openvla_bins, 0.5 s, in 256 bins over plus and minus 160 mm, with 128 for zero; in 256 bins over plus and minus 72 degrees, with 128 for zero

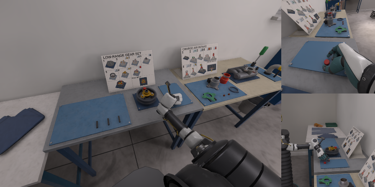R 241 28 866, -12 8 99, 98 -12 13, 20, tips 15 22 125, 15 72 125, 6 44 74, -10 40 66, -21 39 60. Base. Head -33 43. Camera 640, 0 -72 -69

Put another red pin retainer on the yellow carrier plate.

128 133 132 128 128 128 53 128 128 128 128 128 128 128 128 128 128 128 128 128 128 128 128 128 128 128 128
